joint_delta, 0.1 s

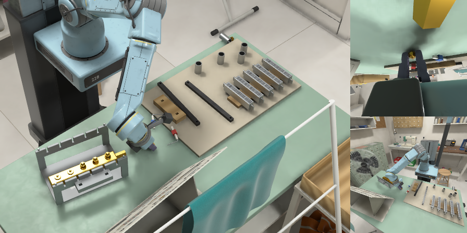R joints -4 54 -43 92 34 90 2, 586 -128 17, 2 46 -89, -100 3 0, 13. Torso joints 517. Camera 1408 -803 1369, -48 45 -75, 66 75 3

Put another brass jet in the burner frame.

R442504439498498448547487
